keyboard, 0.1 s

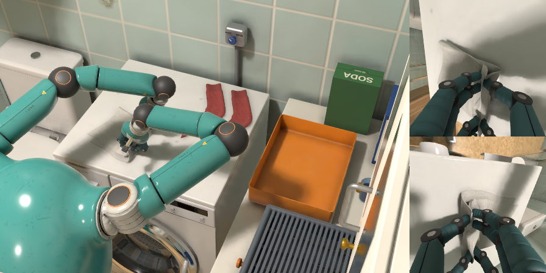R -290 1288 1191, -37 88 31, -85 -45 26, 0, tips 0 -20 143, 12 -3 143, -12 -4 144. L -249 1284 1288, -40 89 23, 83 46 -31, 0, tips 0 17 143, 12 -1 145, -12 3 145. Base. Camera 2181, -2 72 69, 100 3 0

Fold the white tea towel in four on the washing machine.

R> d1 L> d1
